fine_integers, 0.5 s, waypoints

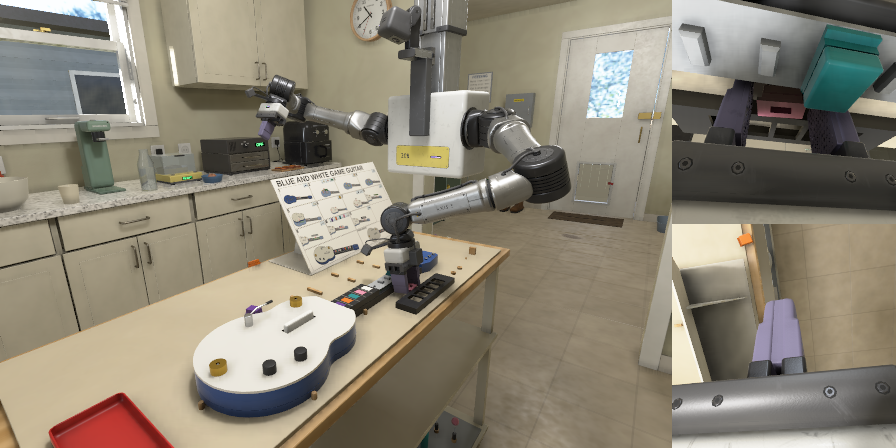R 479 -361 398, 52 2 -85, 10 -99 4, 0. L 477 214 28, -1 17 -98, -100 -8 0, 46. Base. Camera 1206 703 436, -68 -69 -27, -71 71 -3
47927,-36099,39826,30073,1688,8459,0,47690,21424,2807,-22157,20457,1942,4635,0,0,0

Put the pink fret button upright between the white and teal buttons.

47928,-36101,39826,30072,1688,8459,0,47696,21427,3370,-22178,20473,1854,2677,6,12,-1
